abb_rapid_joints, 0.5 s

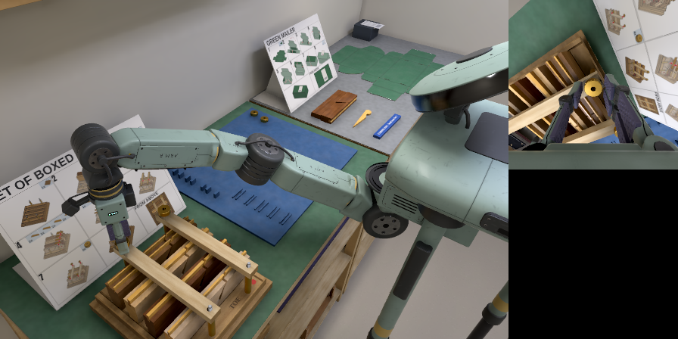R joints -30 115 -87 37 -76 111 9, 635 493 168, 0 0 -100, 87 -49 0, 37. Torso joints 601. Base. Camera 92 779 831, 44 -63 -64, -80 -59 3
MoveAbsJ [-29.8,115.2,-87.2,37.2,-76.3,111.4,9.4], vmax, fine, tool0;
g_MoveTo 36.5;
Set_torso [600.8];
Set_base [0.0,0.0,0.0];

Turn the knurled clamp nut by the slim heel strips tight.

MoveAbsJ [-29.8,114.4,-85.0,37.3,-78.5,112.3,-51.2], vmax, fine, tool0;
